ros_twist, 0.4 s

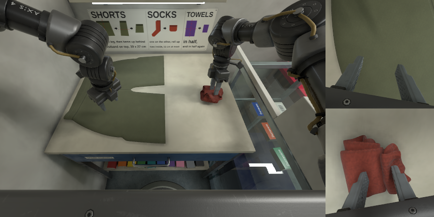R 604 -262 191, -24 -3 -97, -96 -11 24, 40. L 478 226 245, 12 17 -98, 81 -59 0, 56. Base. Head 0 54. Camera 123 0 703, 58 0 -81, 0 -100 0

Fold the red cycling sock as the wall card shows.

right_twist: {linear: {x: 0.052, y: 0.008, z: 0.068}, angular: {x: 0.03, y: -0.35, z: -0.07}}
right_gripper: {position: 0.040}
left_twist: {linear: {x: 0.000, y: 0.000, z: 0.000}, angular: {x: 0.00, y: 0.00, z: 0.00}}
left_gripper: {position: 0.056}
cmd_vel: {linear: {x: 0.000, y: 0.000}, angular: {z: 0.000}}
head: {pan: 0.00, tilt: 0.00}
